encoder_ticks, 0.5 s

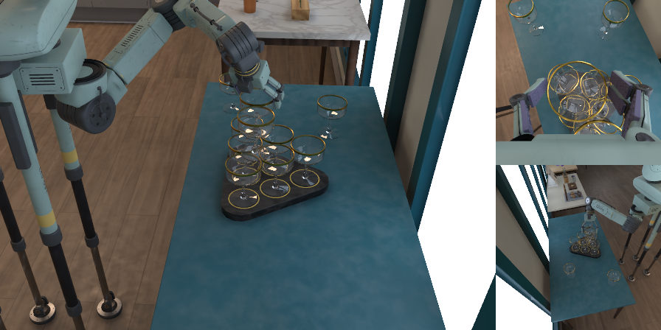R joints -51 118 73 114 -96 -115 54, 671 23 250, 24 50 -83, 90 -43 0, 102. Torso joints 582. Base. Camera 575 -1188 933, 4 80 -60, 100 -5 1
1468,3390,2875,3342,959,745,2667,102,582,0,0,2048

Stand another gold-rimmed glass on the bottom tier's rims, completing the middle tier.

1408,3363,2879,3247,1065,827,2936,114,581,0,0,2048
